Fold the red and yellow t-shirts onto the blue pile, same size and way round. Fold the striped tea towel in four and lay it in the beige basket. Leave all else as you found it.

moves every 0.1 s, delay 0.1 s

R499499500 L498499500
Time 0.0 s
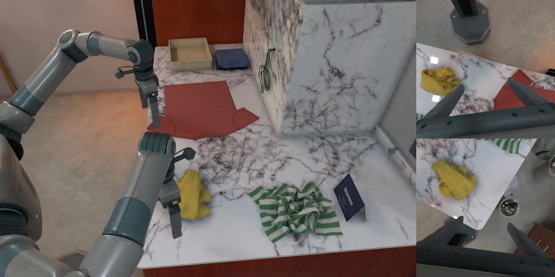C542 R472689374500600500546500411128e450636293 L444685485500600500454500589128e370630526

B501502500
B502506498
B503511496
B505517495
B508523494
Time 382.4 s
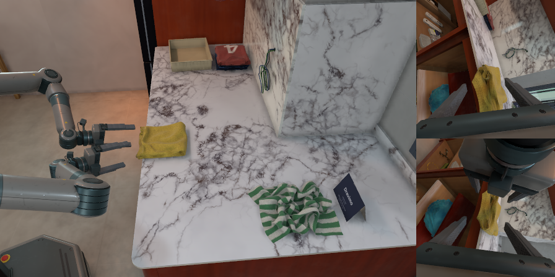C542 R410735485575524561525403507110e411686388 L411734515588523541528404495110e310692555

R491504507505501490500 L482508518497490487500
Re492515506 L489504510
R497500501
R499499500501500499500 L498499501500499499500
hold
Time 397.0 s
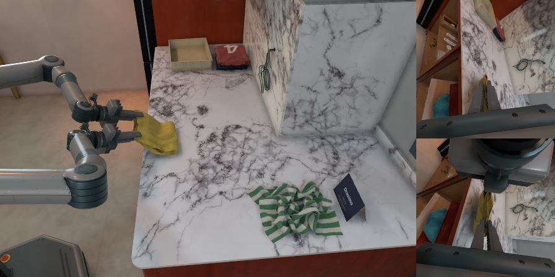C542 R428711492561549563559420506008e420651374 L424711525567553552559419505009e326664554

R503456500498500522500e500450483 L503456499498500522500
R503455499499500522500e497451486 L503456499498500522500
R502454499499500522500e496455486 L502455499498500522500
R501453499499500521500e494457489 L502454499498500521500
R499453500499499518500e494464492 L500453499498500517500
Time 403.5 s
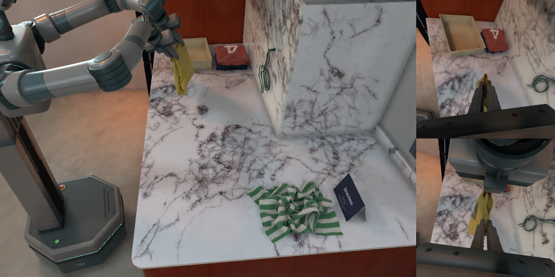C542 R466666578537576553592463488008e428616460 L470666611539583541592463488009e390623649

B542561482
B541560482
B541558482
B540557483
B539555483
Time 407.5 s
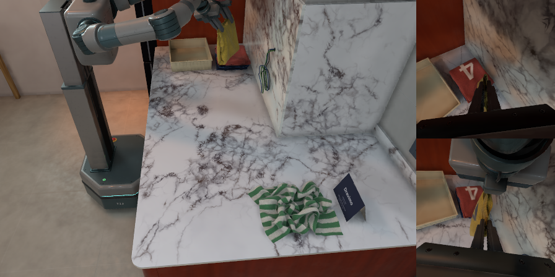C542 R516667652548577542585472455008e458614544 L532667681544585531585473455009e453623729

R498500524506515508500 L513500514506516507500
R498500524506515508500 L513500515506516507500
R499500525506515508500e508497531 L512500515506515507500
R498501527506515507500e507496533 L511500516506515508500
R498501528506515507500 L510500516506515508500
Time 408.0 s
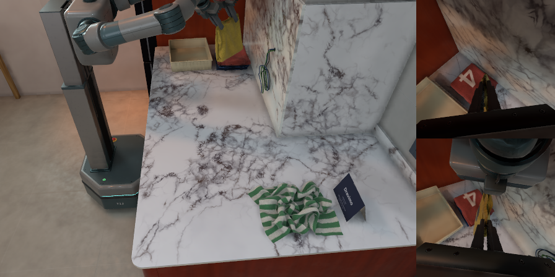C542 R516667663547580538575487435008e461613557 L538667688540587528575487435009e453622730

R498501528506515507500 L510500516506515507500
R499500529506515507500 L509500517506515507500
R499500530507515507500 L509500517507515506500
R499501531509515506500 L509500518509515505500
R499501532510515504500 L508501519510514504500
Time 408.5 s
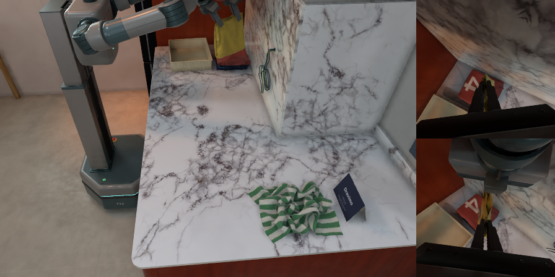C542 R516668676546582535559501419008e464613571 L543668695536589528559501419009e453622730

R499501533511514503500e504505530 L507501520510514504500
R499500535511514503500 L507501521510514503500
R500501536511514504500 L507501523511514503500
R499501539510514504500 L506501524511514503500
R500502540510514504500 L506501525511514504500
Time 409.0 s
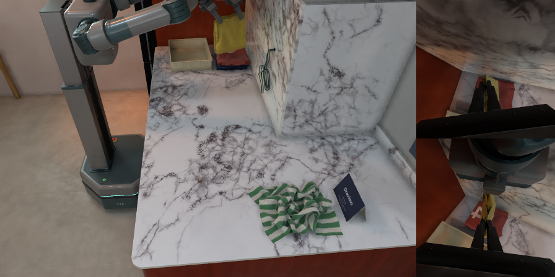C542 R516669691549579537540517410008e465615584 L546669704538586533540517410009e452623732

R500502541511515503500 L505501526510515504500
R500502542511515503500e498509542 L505501526510515504500e497499508
R500501543511514503500e496509544 L504501526511515504500e496496509
R500501543510514503500e494510545 L504501526510514503500e496494509
R500501537509512503500e495511539 L503501523509512503500e496497507
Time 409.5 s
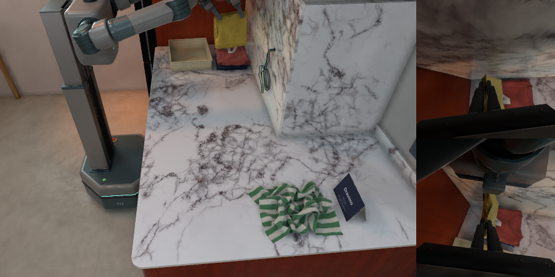C542 R517670709552577538519533407008e463618602 L549670716540583538519533408009e450621737

R500501529507509502500e495510531 L502501518507509502500e497497505
R500500517505505501500 L500500510
hold
hold
hold
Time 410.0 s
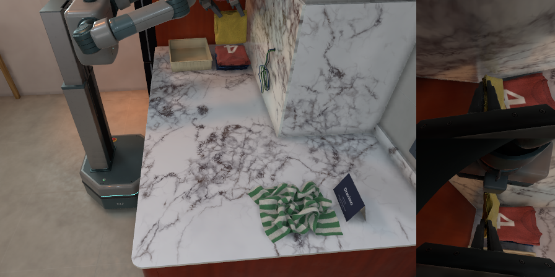C542 R517671719554575538508540409008e462620610 L550671722542581540509540409009e448620740

hold
hold
L499499499500501501500
hold
R499498497
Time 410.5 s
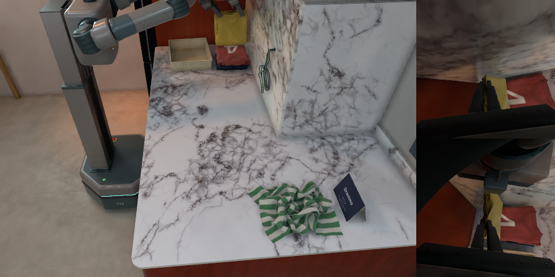C542 R517671719554575538509540409008e462620610 L550671722542582540508540409009e449620739

hold
L498498499
hold
hold
hold
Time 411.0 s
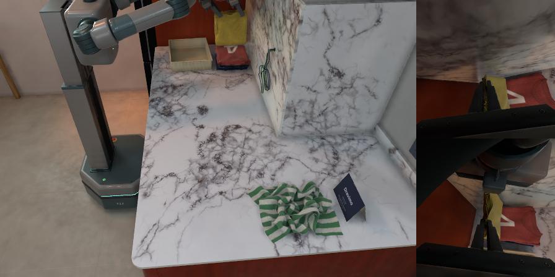C542 R517671719554575538509540409008e462620609 L550671722542582540508540409009e448620740

hold
hold
hold
R498500501 L498500501
R497501504 L498502504
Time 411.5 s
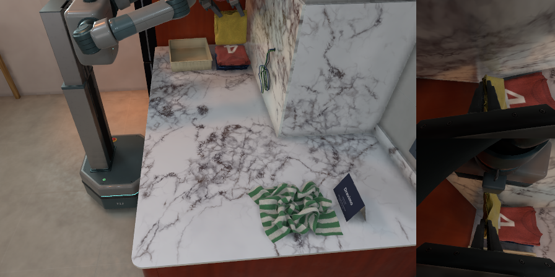C542 R517671719554575538509540409008e462620610 L550671722542582540508540409009e448620740

R497505506 L497505506
R497509506 L497509507
R498513504501501500500 L498513505501500500500
R499517501502501500500 L498516502502500500500
R499520498 L499519498503500500500
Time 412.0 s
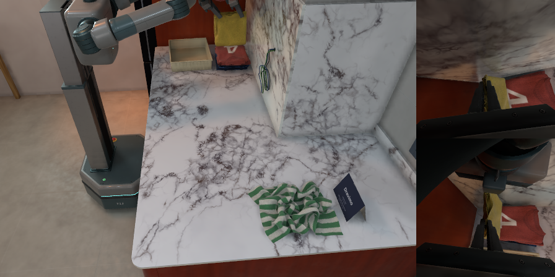C542 R516675722554575538508541409008e462623612 L550675725542582540508541409009e448622742

R499522496503500500500 L499522496503500500500
R499524492504500500500e507516489 L499525492504500500500
R499526488505500501500 L499526488504500500500
R499526483505500501500 L500525483505500500500
R500526479506500501500 L500525479506500500500
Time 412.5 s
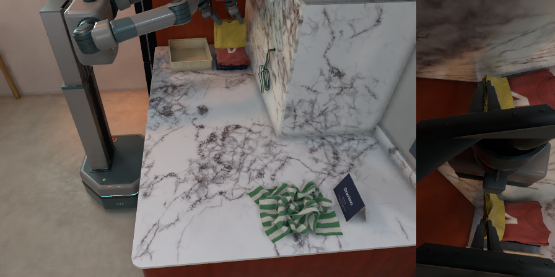C542 R517685719554573542508545411008e465629606 L550685723541580544508545411009e451627739

R501525475506500501500 L501524474506500500500
R501523471507500501500 L501523472507500501500
R501522469507500501500e508523462 L501522469507501501500
R501522468507500501500e506522460 L501521469507501501500
R501522469507500500500e504522461 L500522469507500500500
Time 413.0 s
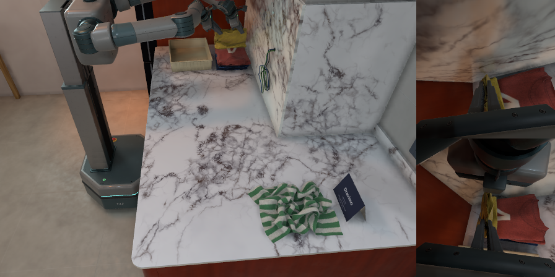C542 R518696708553570548507553416008e469639590 L551696711541576551507553416009e456634726

R500523471506500500500e503525464 L500522471507500500500e510517459
R500522472506500501500e502527465 L500522472507500500500
R500522473506500501500 L501521473507500500500
R501521474507500501500 L500521474506500500500
R501520476507500500500 L500520476506501500500
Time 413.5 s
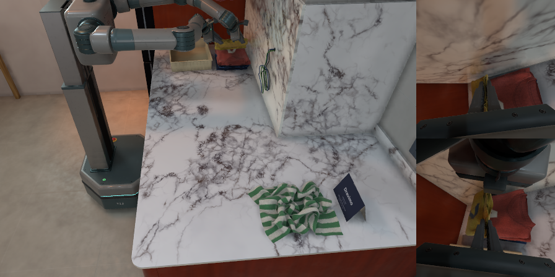C542 R519706696553565555507561421008e470650575 L552706699540570559507561421009e459640710

R501519478506500500500e496524471 L500518478506501500500
R500518480506500500500e496521476 L500517480506500500500
R500517481505500500500e495521477 L500517481506500500500
R500516482505500501500 L500515482505500500500
R500512486505500501500 L499512485504501500500
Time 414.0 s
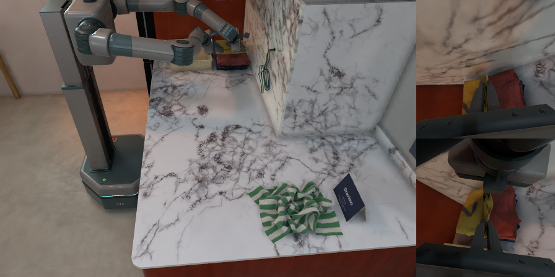C542 R520714687552560560507568427008e468659563 L553715690540565564507568427008e460649696

R499509490 L499508490504500500500
R499505495502500500500 L498505495
hold
R499500500
hold
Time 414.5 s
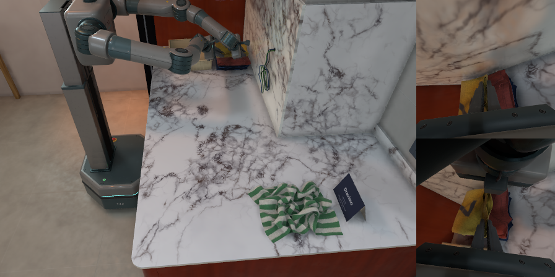C542 R520718683552558563506571429008e467663559 L553718686539563567507571430008e460652691

hold
hold
hold
R499499501
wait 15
R499500501500500500518 L499499501500500500517
hold
